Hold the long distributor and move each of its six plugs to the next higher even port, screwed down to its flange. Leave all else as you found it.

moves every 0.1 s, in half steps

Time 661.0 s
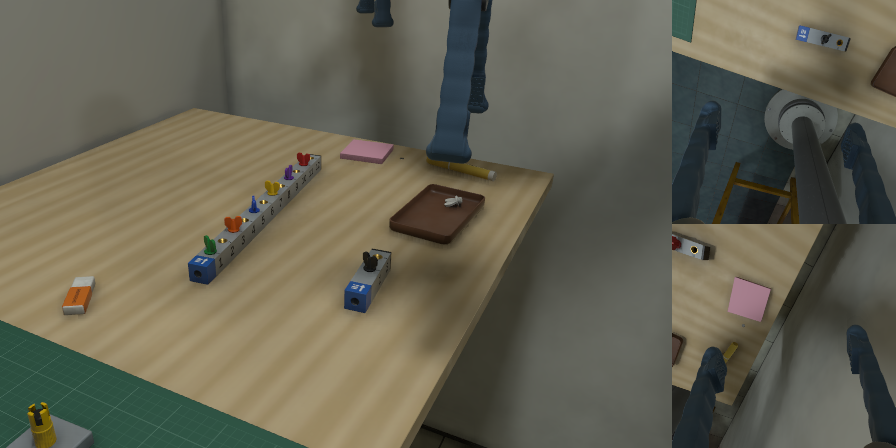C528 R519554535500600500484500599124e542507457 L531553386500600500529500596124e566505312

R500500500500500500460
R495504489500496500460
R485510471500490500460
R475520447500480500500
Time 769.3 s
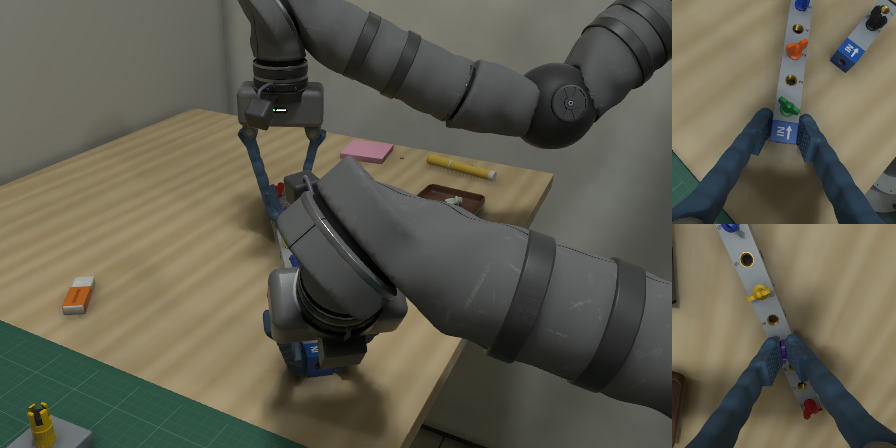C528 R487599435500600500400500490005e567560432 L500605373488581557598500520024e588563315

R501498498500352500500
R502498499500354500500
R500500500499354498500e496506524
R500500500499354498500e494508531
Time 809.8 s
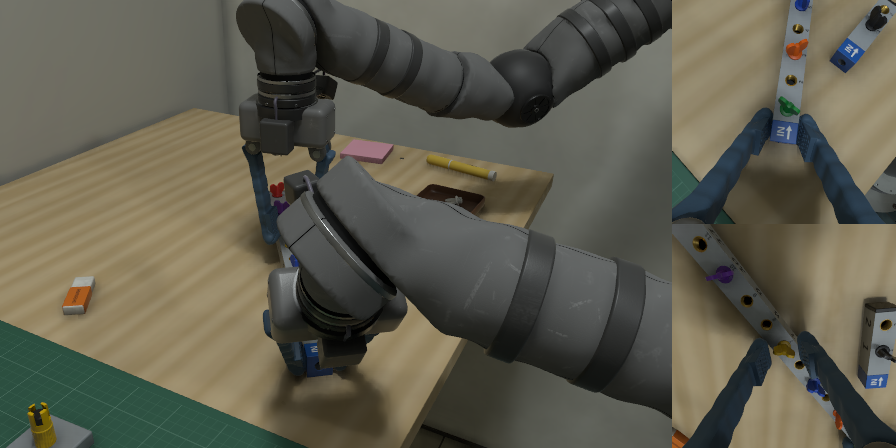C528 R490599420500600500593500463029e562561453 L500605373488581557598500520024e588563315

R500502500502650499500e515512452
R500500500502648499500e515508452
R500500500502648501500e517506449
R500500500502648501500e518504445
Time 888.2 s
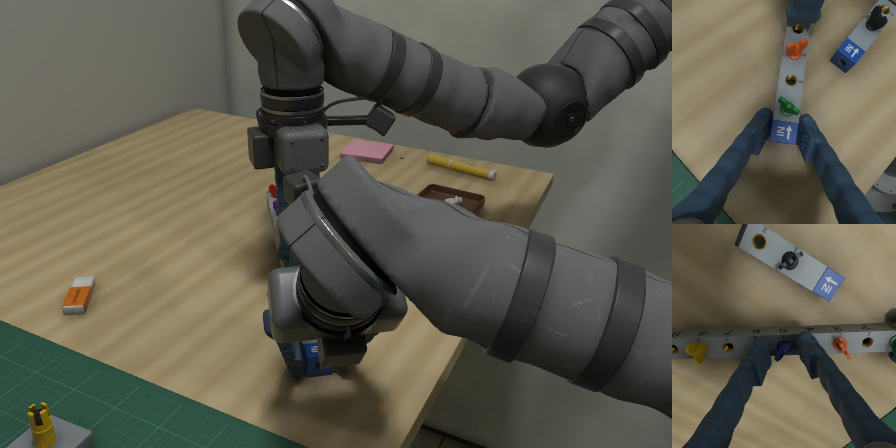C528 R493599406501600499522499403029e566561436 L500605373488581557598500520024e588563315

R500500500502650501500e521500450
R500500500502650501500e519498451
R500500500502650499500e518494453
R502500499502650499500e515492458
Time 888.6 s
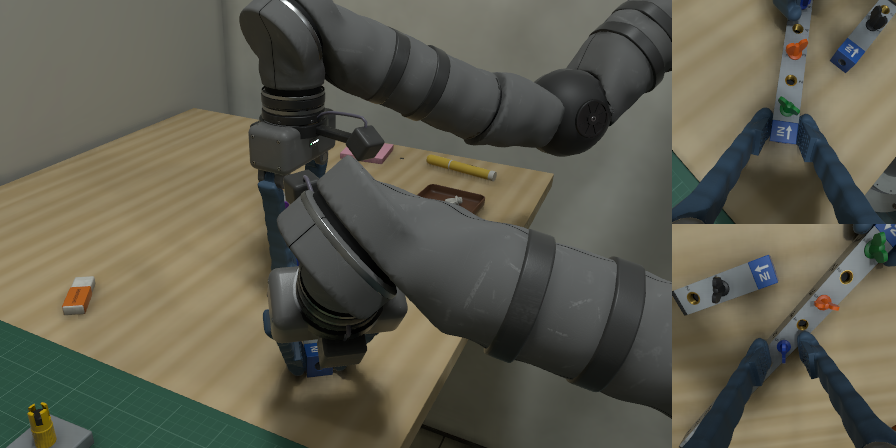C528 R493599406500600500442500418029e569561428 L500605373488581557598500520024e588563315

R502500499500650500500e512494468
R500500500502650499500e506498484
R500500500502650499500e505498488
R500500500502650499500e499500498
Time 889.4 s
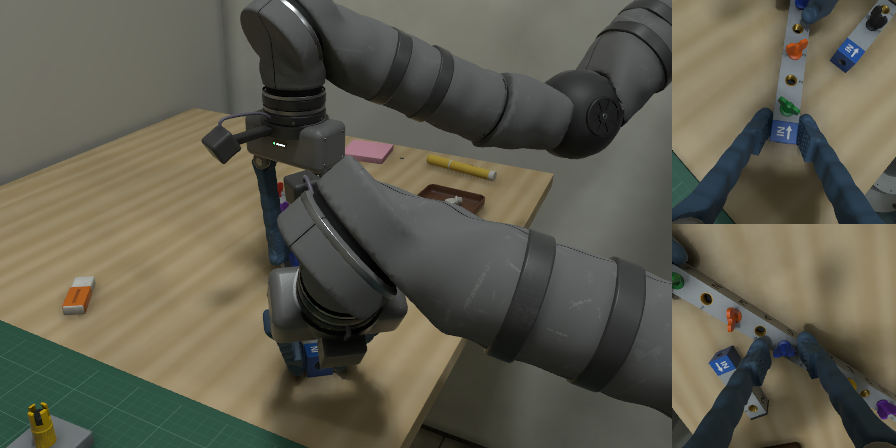C528 R493599406500600500425500566029e570560424 L500605373488581557598500520024e588563315

R500500500500650500500e501500498
R500500500500650500500e501500502
R500500500500642500500e499500498
R500500500500602500500
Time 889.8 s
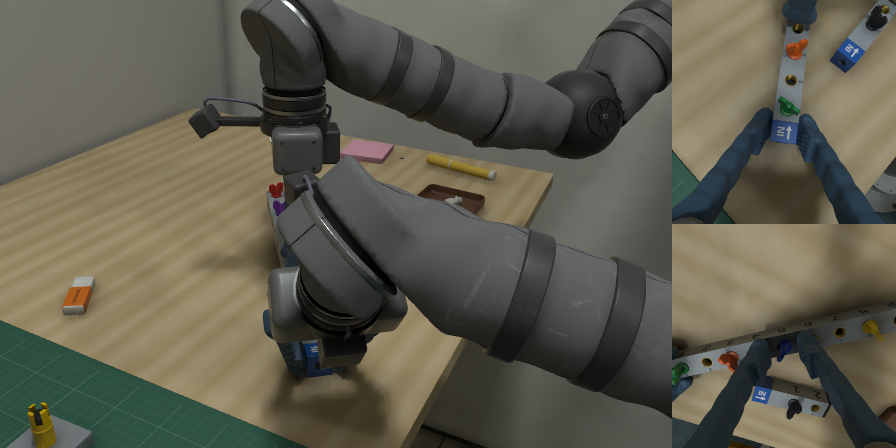C528 R493599406500600500497500600029e570560424 L500605373488581557598500520024e588563315

R500500500500558500500
hold
R500500500500506500471
hold
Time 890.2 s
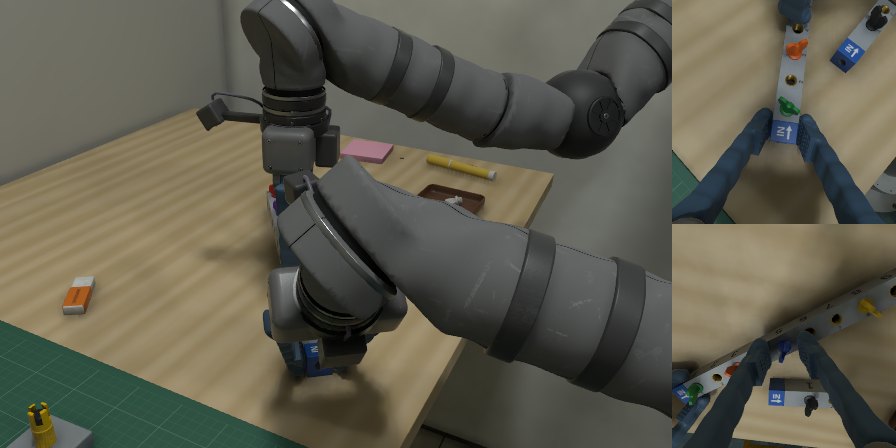C528 R493599405500600500513500599029e571560423 L500605373488581557598500520024e588563315

hold
hold
hold
hold
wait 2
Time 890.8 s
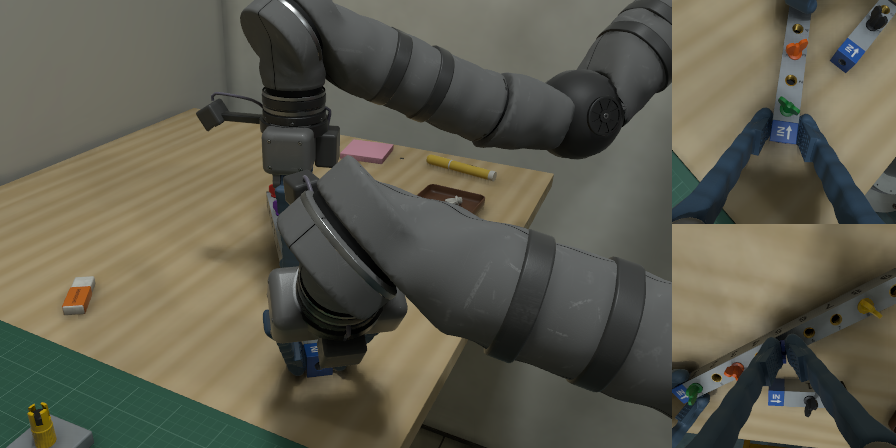C528 R493599406500600500513500599005e571560423 L500605373488581557598500520024e588563315

R500500500500456500500
R500500500500412500500e492506523
R500500500500374500500e487508535
R500500500500362500500e485508542
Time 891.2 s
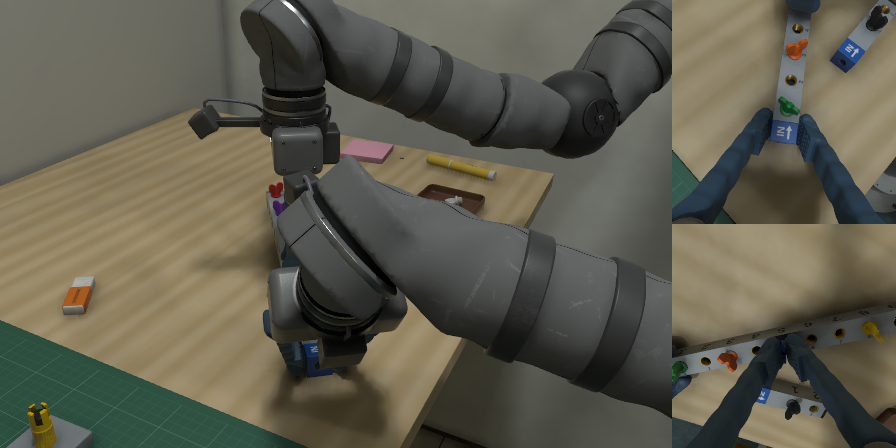C528 R493599406500600500477500597005e570560426 L500605373488581557598500520024e588563315

R500500500500360500500e485506542
R500500500500358500500e483504544
R500500500500358500500e482502547
R500500500500358500500e480500547
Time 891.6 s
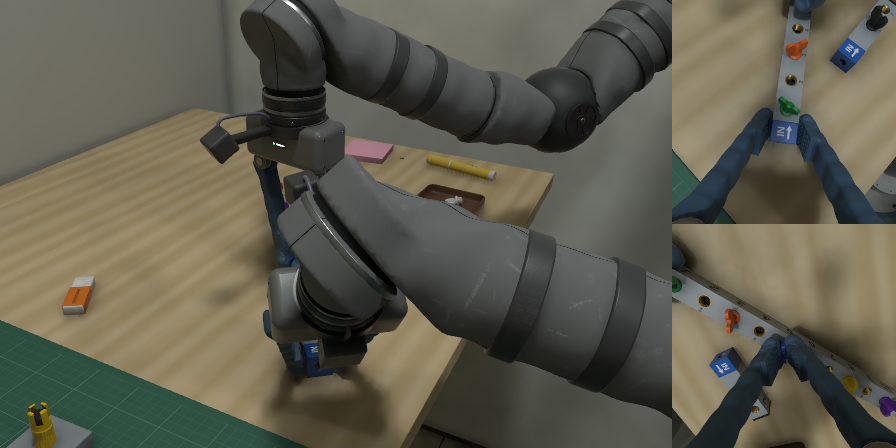C528 R493599406500600500414500552004e567561433 L500605373488581557598500520024e588563315

R500500500500358500500e480496547
R500500500500358500500e480494547
R500500500500358500500e480492547
R500500500499358498500
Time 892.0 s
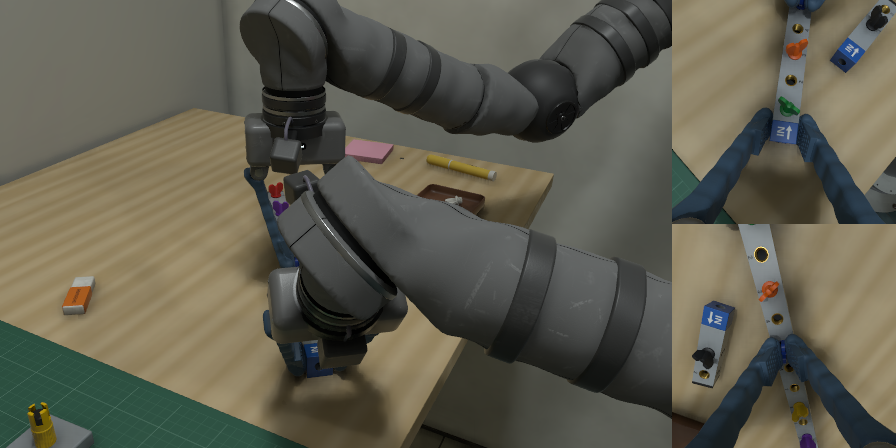C528 R493599406500600500403500475004e564561441 L500605373488581557598500520024e588563315

R502500499499358498500
R502500499500358500500
R502500499500358500500
R500500500500358500500
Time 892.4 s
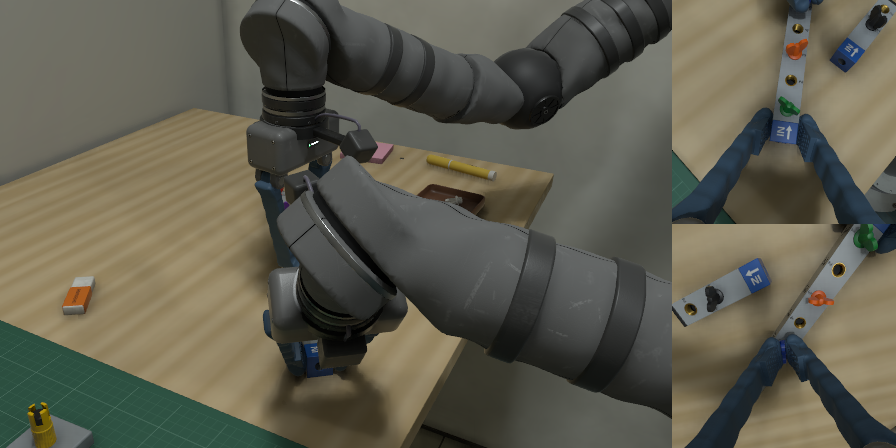C528 R493599406500600500450500413004e561559447 L500605373489581557598500520024e588563315

R500500500499360498500e490490522
R500500500499360498500e496496509
R500500500500358500500e500502500
R500500500500358500500e500502500
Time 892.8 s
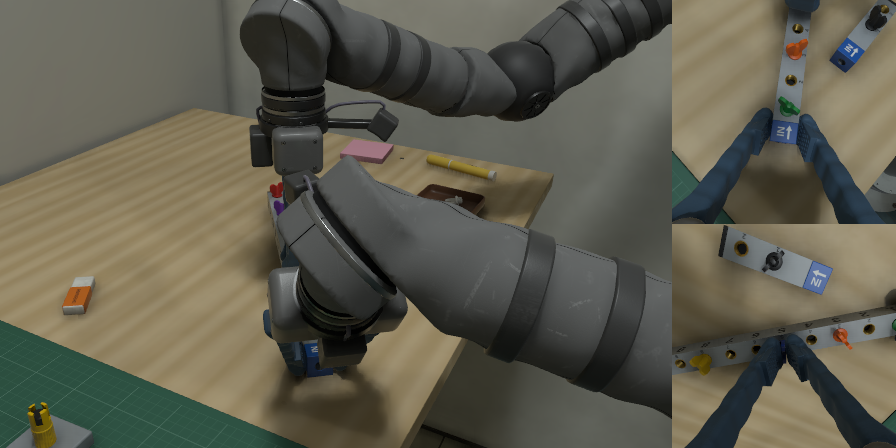C528 R493599406500600500526500403004e560558450 L500605373489581557598500520024e588563315

R500500500500358500500e501500502
R500500500499358498500e500500500
R500500500500358500500e500500500
R500500500500358500500e501502498
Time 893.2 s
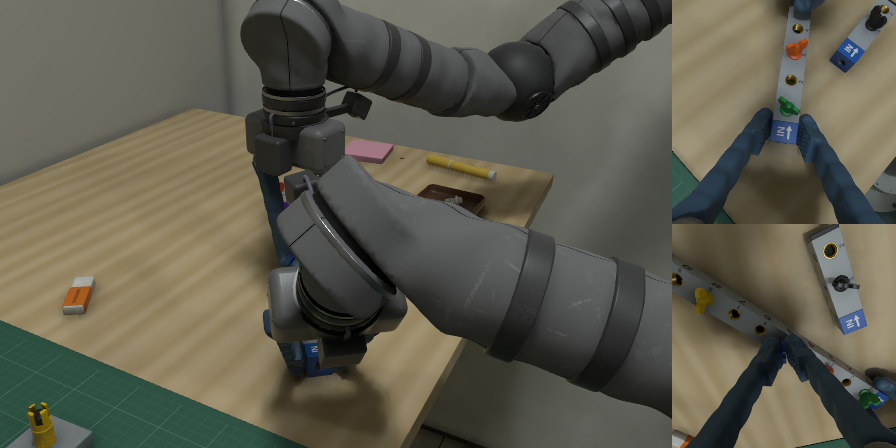C528 R493599405500600500587500451004e560558450 L500605373489581557598500520024e588563315

R500500500500358500500e501500502
R500500500500358500500e498498501
R500500500500358500500e497496505
R500500500500358500500e493492512
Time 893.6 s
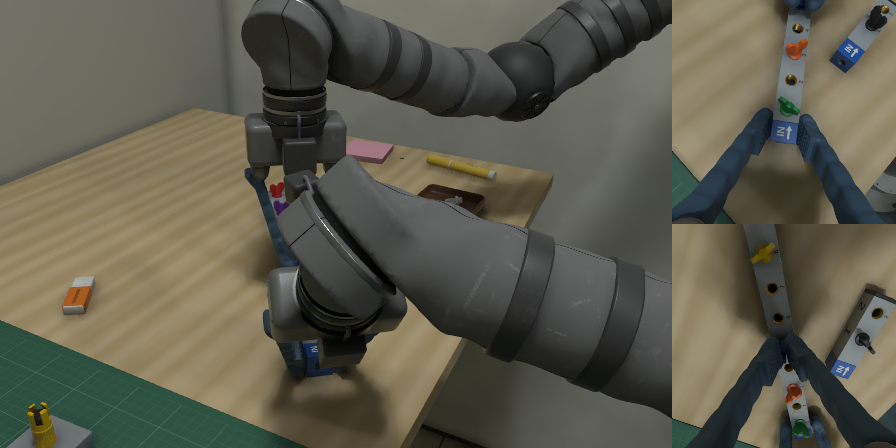C528 R493599405500600500596500527004e560558450 L500605373489581557598500520024e588563315

R500500500500358500500
R500500500500364500523
R500500500500402500500
R500500500500444500500
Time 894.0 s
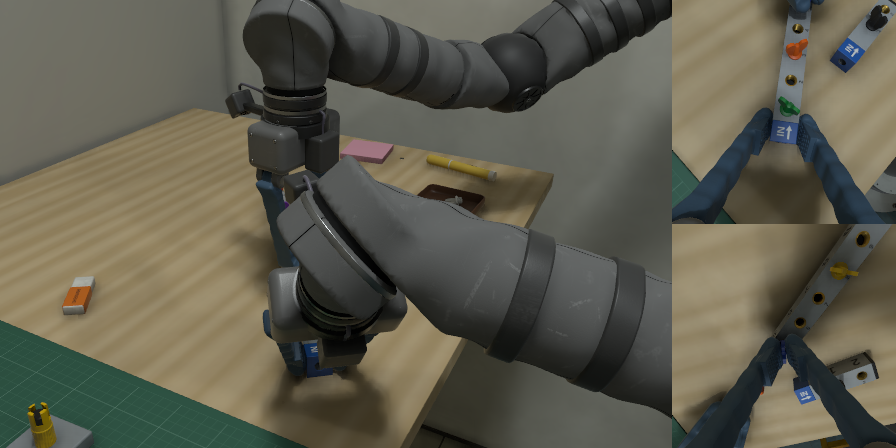C528 R493599405500600500552500585004e558556454 L500605373488581557598500520024e588563315

hold
hold
hold
R500500500500508500500
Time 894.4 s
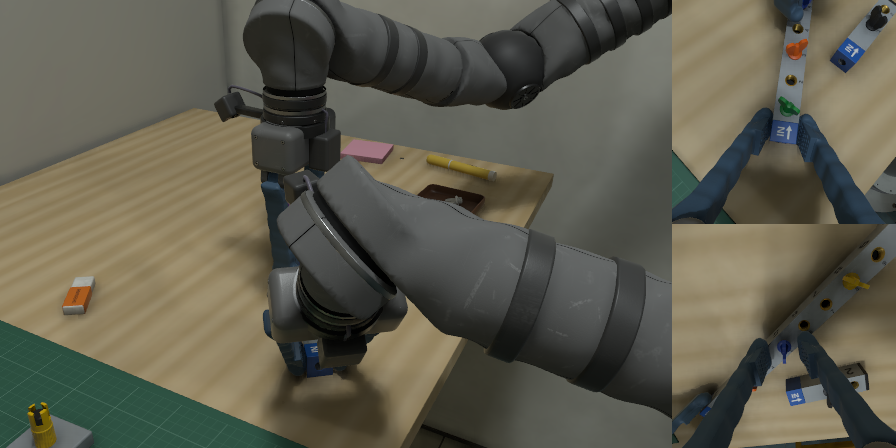C528 R493599405500600500544500590029e557555455 L500605373488581557598500520024e588563315

R500500500500548500500
R500500500500592500500
R500500500500628500500
R500500500500644500500
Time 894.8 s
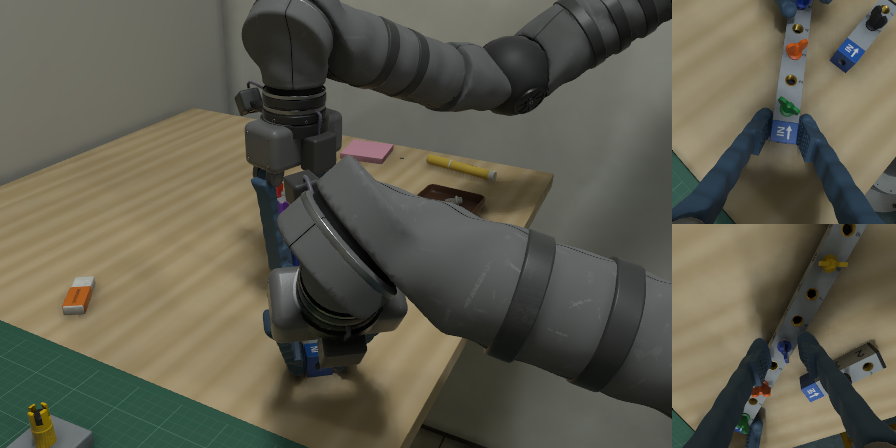C528 R493599405500600500575500567029e559557452 L500605373488581557598500520024e588563315

R500500500500648500500
R500500500500650500500
R500500500502650499500
R502502499502650499500
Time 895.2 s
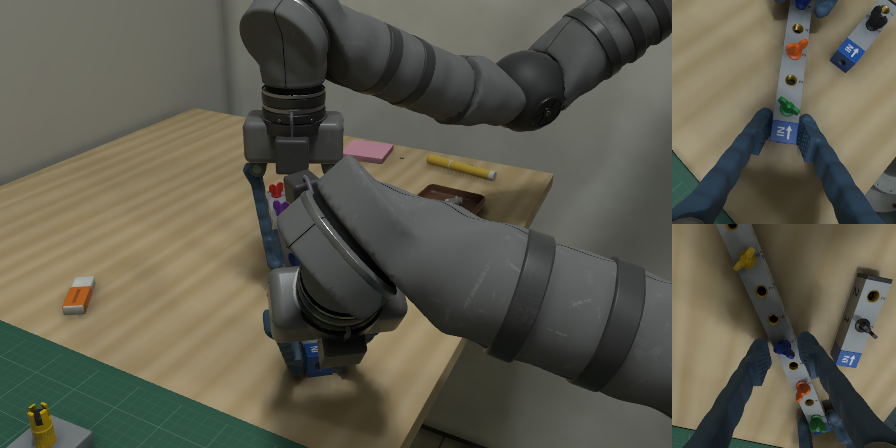C528 R493599405500600499599500489029e562560445 L500605373488581557598500520024e588563315

R500500500502650499500
R500500500502650499500e520508455
R500500500502650499500e518506455
R500502500502648499500e520504455
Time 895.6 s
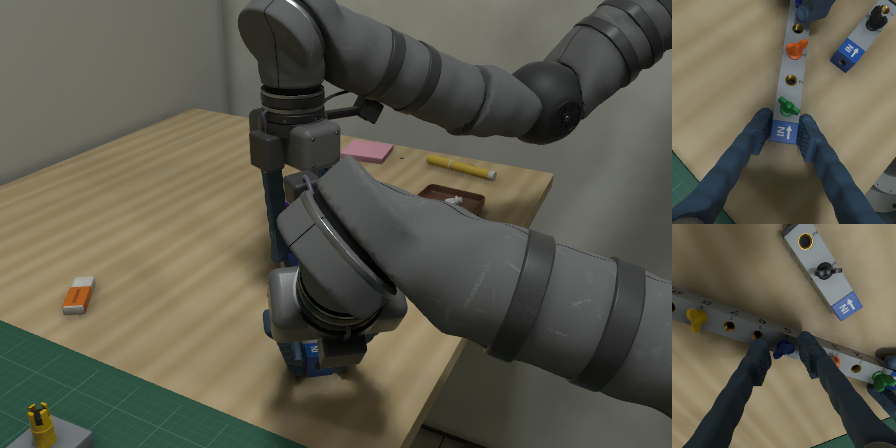C528 R493599405501600499558499419029e565561437 L500605373488581557598500520024e588563315

R500500500502648501500e521502450
R500500500502648501500e521498450
R500500500502650501500e519496451
R500500500502650499500e517494456
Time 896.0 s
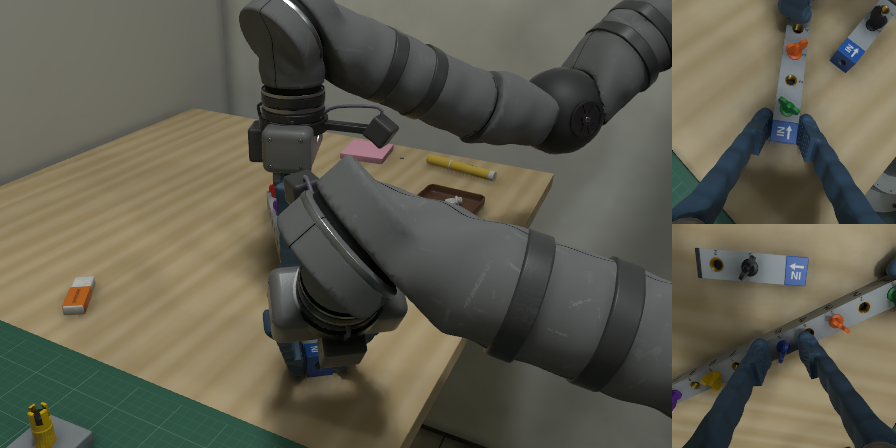C528 R493599405500600500479500402029e568561429 L500605373488581557598500520024e588563315

R500500500500650500500e515492458
R500500500500650500500e510492468
R500500500502650499500e506496484
R500500500502650499500e502498493
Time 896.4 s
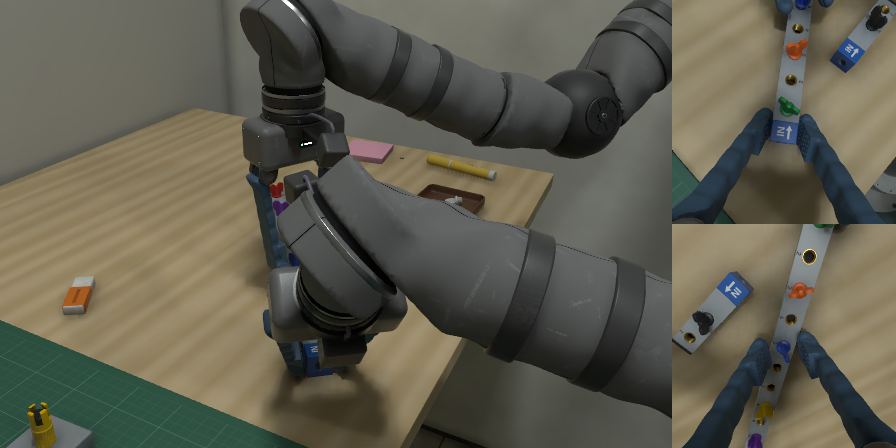C528 R493599406500600499413500450029e570560424 L500605373488581557598500520024e588563315

R500500500502650499500e499500502
R500500500500650500500e500500500
R500500500500650500500e499502504
R500500500500650500500e501498496
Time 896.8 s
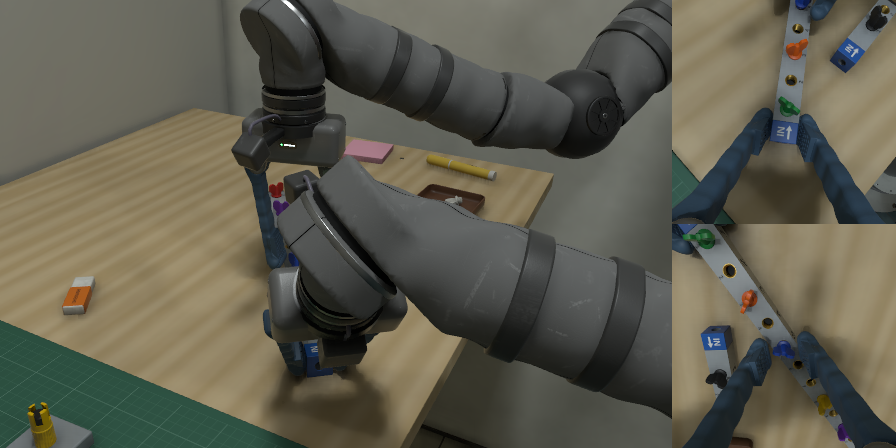C528 R493599406500600500405500531029e570560424 L500605373488581557598500520024e588563315

R500500500500650500500e499500502
R500500500500650500500e501498498
R500500500500650500500e497502505
R500500500500642500500e500500500
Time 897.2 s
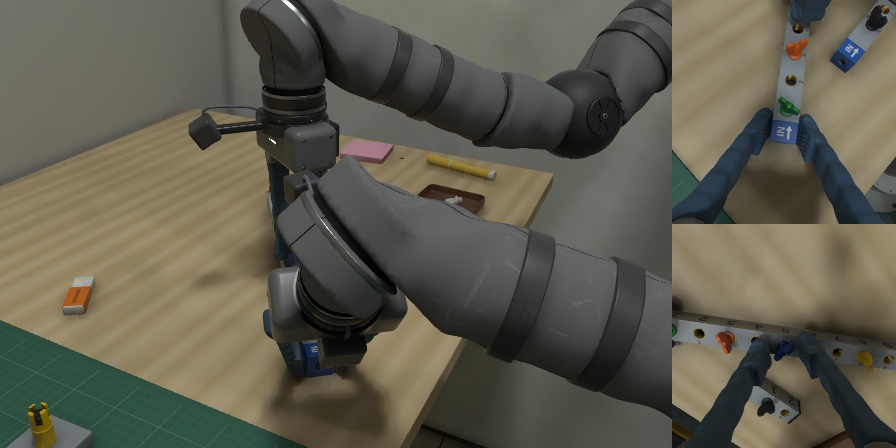C528 R493599406500600500459500591029e570560423 L500605373488581557598500520024e588563315

R500500500500604500500
hold
hold
R500500500500506500471
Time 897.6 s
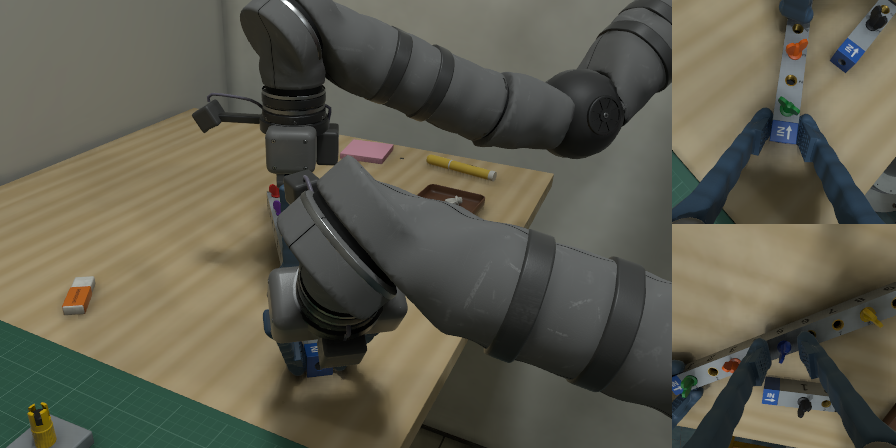C528 R493599406500600500503500600029e571560423 L500605373488581557598500520024e588563315

hold
hold
hold
hold
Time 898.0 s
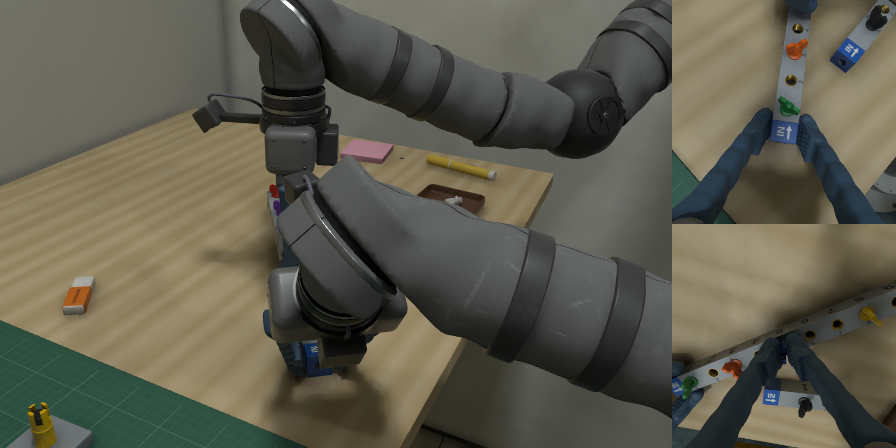C528 R493599406500600500504500600005e571560423 L500605373488581557598500520024e588563315

hold
hold
hold
R500500500500452500500
R500500500500406500500e492506523
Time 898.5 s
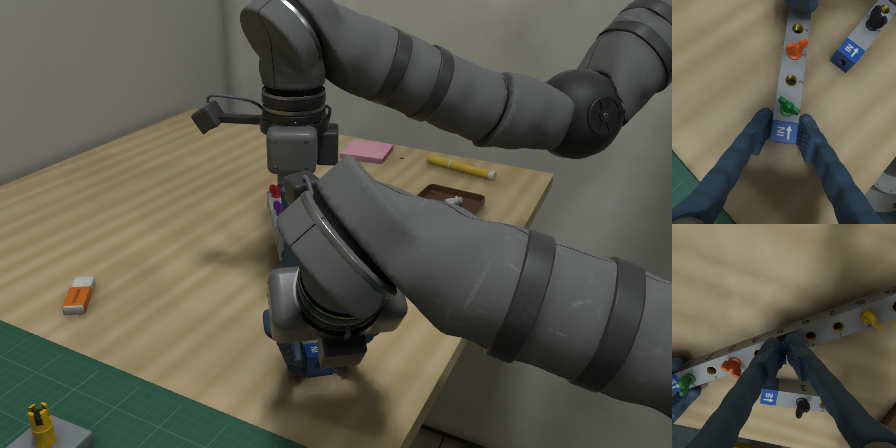C528 R493599406500600500493500600005e571560423 L500605373488581557598500520024e588563315

R500500500500368500500e487508535
R500500500500356500500e485508542
R500500500500352500500e483506544
R500500500500350500500e482504547
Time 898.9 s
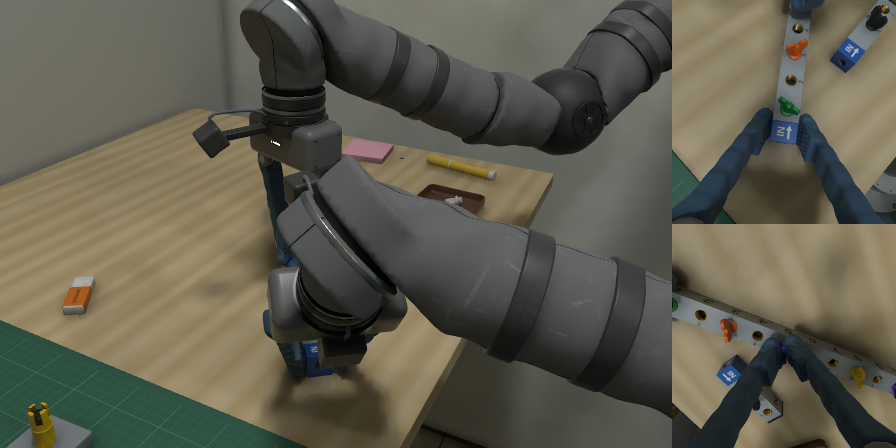C528 R493599405500600500424500565005e568561429 L500605373488581557598500520024e588563315

R500500500500350500500e481502549
R500500500500350500500e479498550
R500500500500350500500e479496550
R500500500500350500500e479494550
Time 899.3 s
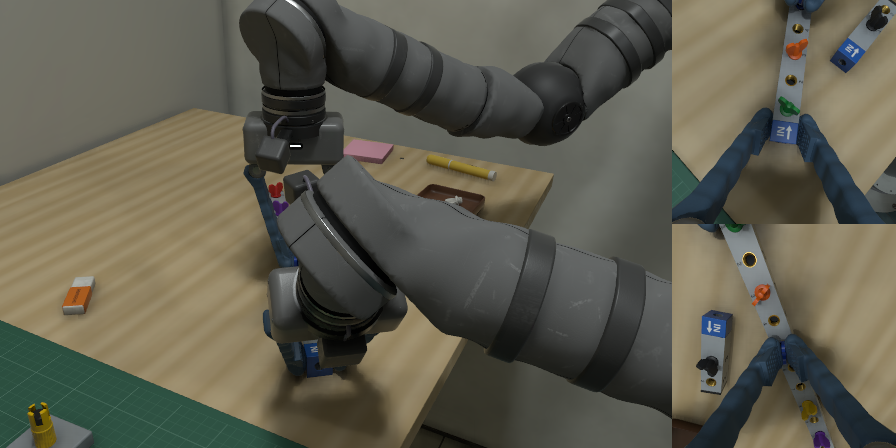C528 R493599405500600500401500487005e565561437 L500605373488581557598500520024e588563315

R500500500500350500500e478492548
R500500500500350500500e478488548
R500500500500352500500
R500500500500352500500
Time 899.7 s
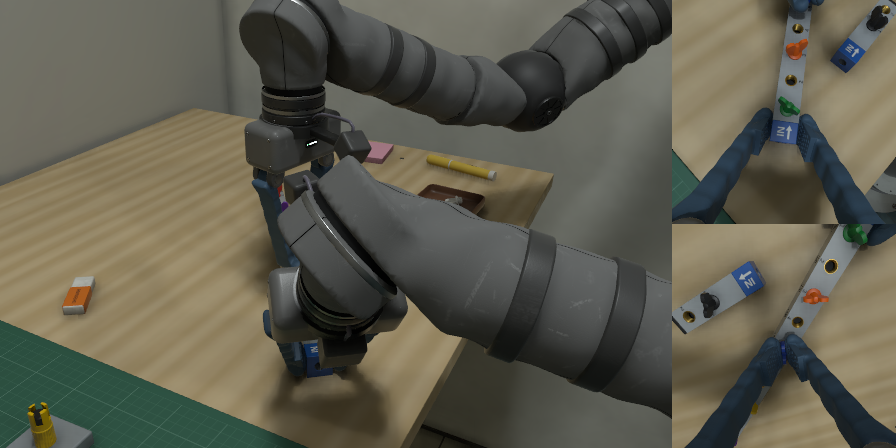C528 R493599405500600500443500418005e562559445 L500605373488581557598500520024e588563315

R501500502500352500500
R501498502499358498500e488490524
R500496500499396498500e494496510
R500494500e499498498
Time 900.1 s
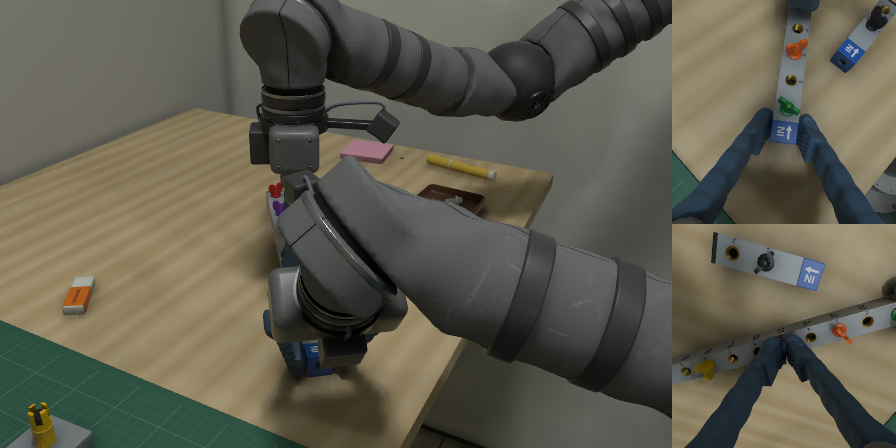C528 R493599405500600500512500401005e560557450 L500605373488581557598500520024e588563315

R500494500
R500494500
hold
hold
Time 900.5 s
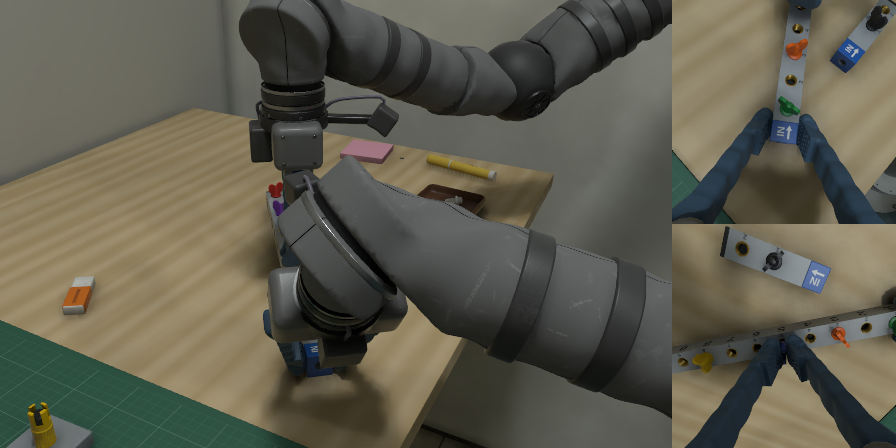C528 R493598405500600500516500401005e560557449 L500605373488581557598500520024e588563315

hold
R497500511
R496500524
R493500535
R494500537
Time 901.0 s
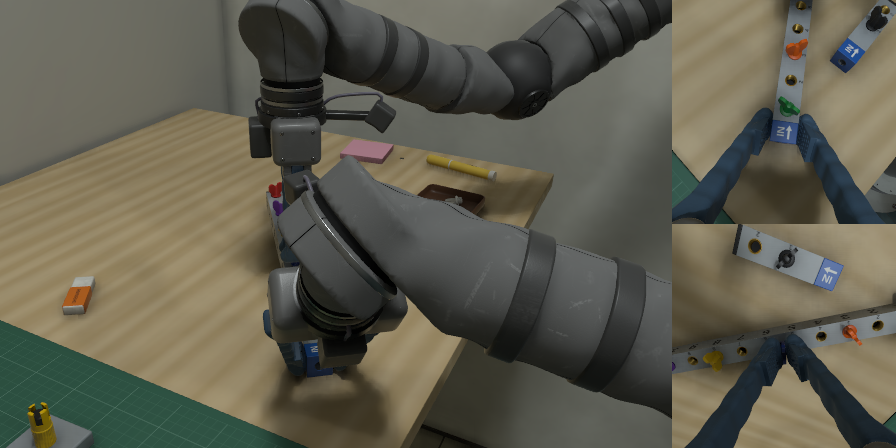C528 R492598409500600500516500401005e559557451 L500605373488581557598500520024e588563315

R492500531
R494500524
hold
hold
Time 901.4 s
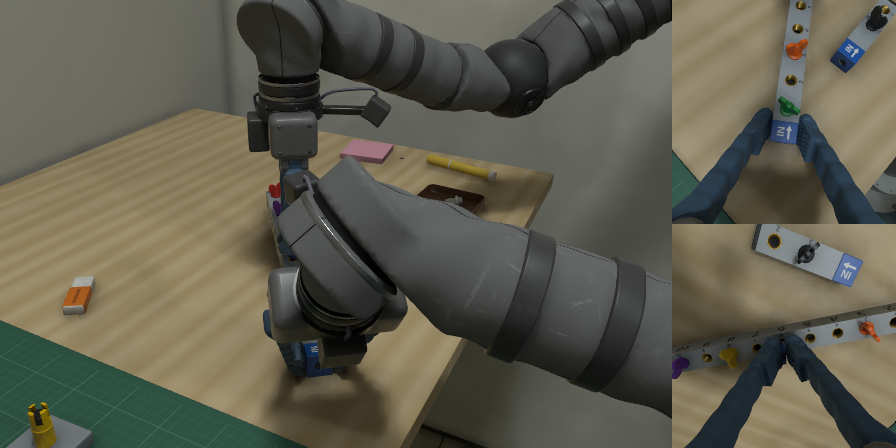C528 R492598413500600500516500401005e559558454 L500605373488581557598500520024e588563315

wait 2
R500502500
R500506500
R500508500
R500510500
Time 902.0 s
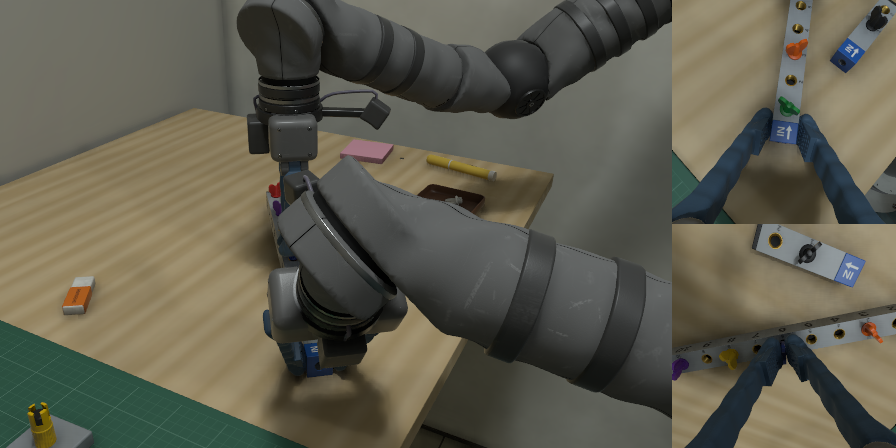C528 R491599413500600500516500401005e560558454 L500605373488581557598500520024e588563315

hold
hold
hold
R500504500500544500500
R500504500500590500500
